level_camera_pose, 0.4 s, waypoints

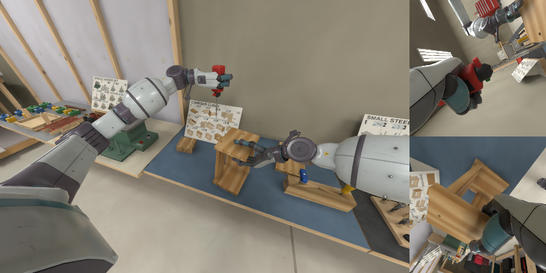R 146 412 470, -83 -2 56, 0 100 2, 45, tips 22 25 154, 30 90 155, 5 91 155. L 123 161 668, 89 1 46, -45 15 88, 0, tips 13 -57 141, 27 -38 131, 8 -44 97. Base. Head 33 36. Camera 1450, 0 59 81, 100 0 0
R536603367417498556500600502045t500500500i500500500m500500500 L531540417589501546455515588000t500500500i500500500m500500500 B500500500 E500500

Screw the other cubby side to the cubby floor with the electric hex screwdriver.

R536603367417498556500600502026t500509500i500488500m501489500 Lt504482492i499503497m500506495 E499500
